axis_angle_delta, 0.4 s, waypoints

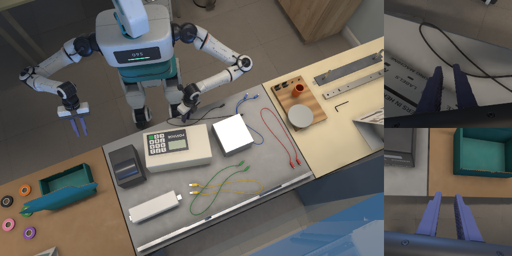R 409 -332 210, 42 -11 -90, 13 -98 18, 24. L 350 181 74, 12 -17 -98, -61 77 -21, 20. Base. Camera 907 164 1458, -34 3 -94, 13 99 -1

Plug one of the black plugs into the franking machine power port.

right position: 0.0 0.0 0.0; rotation: -0.90 0.05 -0.42 0.1
left position: -0.5 10.6 0.5; rotation: -0.32 0.33 0.89 27.9; gripper: 2.1
base: 0.0 0.0 0.0
